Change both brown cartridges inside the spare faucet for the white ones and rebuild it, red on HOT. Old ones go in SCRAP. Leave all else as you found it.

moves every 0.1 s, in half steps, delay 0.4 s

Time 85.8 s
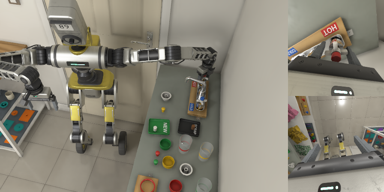C548 R389735435500600500400500502110e325693465 L602782535500600500590500544066e543701502

hold
L500500500500500500460
L500500500500500500460
L500500500500500500460
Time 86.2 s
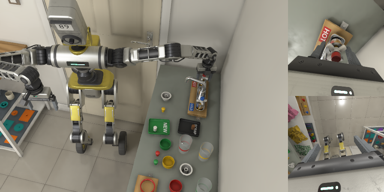C548 R389735435500600500400500502110e325693465 L602782535500600500600500507066e543700504

L500500500500498500490
L500500500500492500490
L500500500500454500490
L500500500500414500500
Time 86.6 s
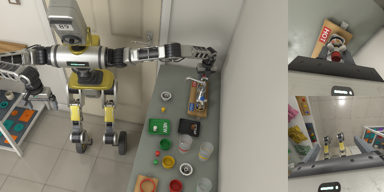C548 R389735435500600500400500502110e325693465 L602782535500600500600500507041e543700504

L500500500500398500500
L500500500500394500500
L500500500500392500500
L500500500500392500500
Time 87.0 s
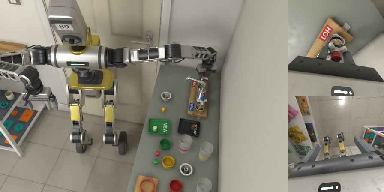C548 R389735435500600500400500502110e325693465 L602782535500600500592500540041e543701502

L500500500500392500500
L500500500500394500500
L499500498500394500500
L499500498500392500500
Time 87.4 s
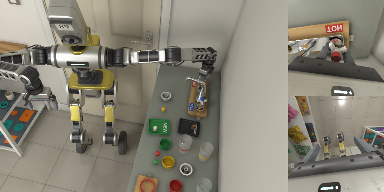C548 R389735435500600500400500502110e325693465 L602782535500600500525500597041e543704500

L499500498500392500500
L499500498500394500500
L499500498500394500500
L499500498500392500500
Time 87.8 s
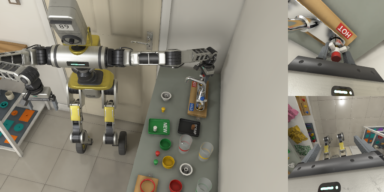C548 R389735435500600500400500502110e325693465 L602782535500600500446500584041e543706498

L499500498500392500500
L499500498500392500500
L499502498500392500500
L501502497500392500500
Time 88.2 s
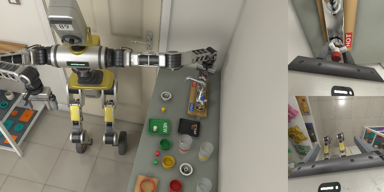C548 R389735435500600500400500502110e325693465 L602782535500600500402500519041e544709496

L501502497500394500500
L501502497500394500500
L502502499500392500500
L502502499500392500500
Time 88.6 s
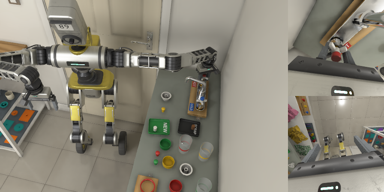C548 R389735435500600500400500502110e325693465 L602782535500600500413500450041e544711495

L502502499500394500500
L502502499500400500500
L502502499500438500500
L502502499500478500500
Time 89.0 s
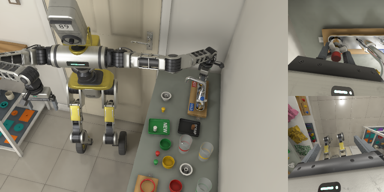C548 R389735435500600500400500502110e325693465 L601782535500600500486500401041e544713494

hold
hold
L502502499500502500525
hold
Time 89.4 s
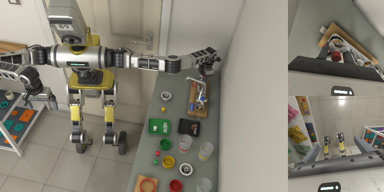C548 R389735435500600500400500502110e325693465 L601782535500600500524500403041e544713494

hold
hold
L499500503500508500500
L499500503500544500500
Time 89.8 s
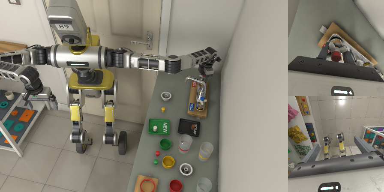C548 R389735435500600500400500502110e325693465 L602782535500600500524500403066e544713494

L500500500500586500500
L500500500500604500500
L500498500500608500500
L500500500500608500500
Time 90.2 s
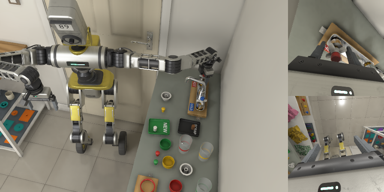C548 R389735435500600500400500502110e325693465 L602782535500600500501500400066e544713494

L499500498500608500500
L500500500502608499500e498482504
L500500500502608499500
L500500500500608500500
